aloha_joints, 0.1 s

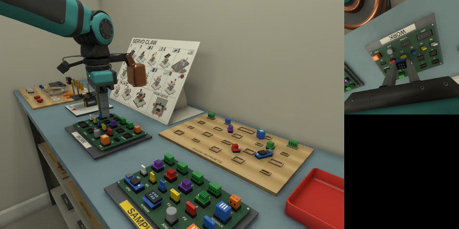R joints -10 -4 112 0 72 36, 593 91 85, 0 -1 -100, 43 90 -1, 27. Camera 216 -405 313, 77 52 -38, 56 -83 0
[-0.173, -0.071, 1.956, -0.008, 1.256, 0.620, 0.24]

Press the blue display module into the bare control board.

[-0.240, -0.094, 2.001, 0.000, 1.237, 0.524, 0.00]
